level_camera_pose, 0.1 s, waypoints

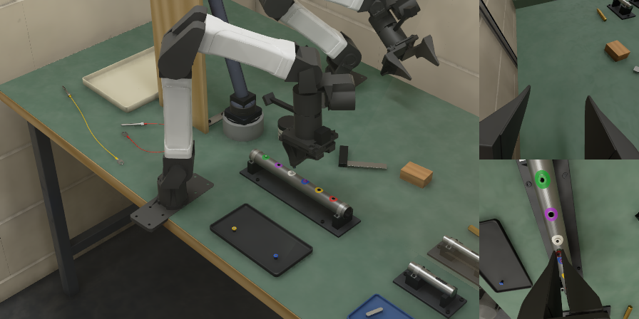R 102 1046 1356, 6 100 -6, 73 0 69, 8. L 426 1004 1660, 46 51 -73, -89 27 -38, 75. Camera 1138, -1 61 79, 100 1 0
R525762589506600494573500569008 L606751665546551427411527462075

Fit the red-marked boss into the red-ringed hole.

R533761581505600494573500569000
